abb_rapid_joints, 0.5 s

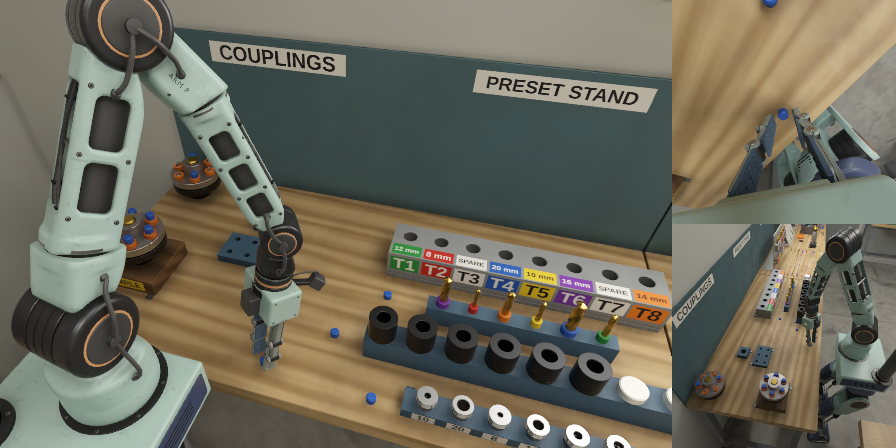R joints 10 26 -29 142 25 30 -21, 222 -139 37, -17 13 -98, -62 -78 0, 32. Torso joints 405. Base. Camera -225 -414 797, 72 21 -66, 28 -96 -1
MoveAbsJ [9.6,25.5,-28.6,141.9,24.5,30.3,-21.3], vmax, fine, tool0;
g_MoveTo 31.7;
Set_torso [404.9];
Set_base [0.0,0.0,0.0];

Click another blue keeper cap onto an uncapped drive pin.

MoveAbsJ [12.1,27.5,-26.2,141.9,27.0,28.0,-23.9], vmax, fine, tool0;
Set_base [0.1,0.1,0.0];
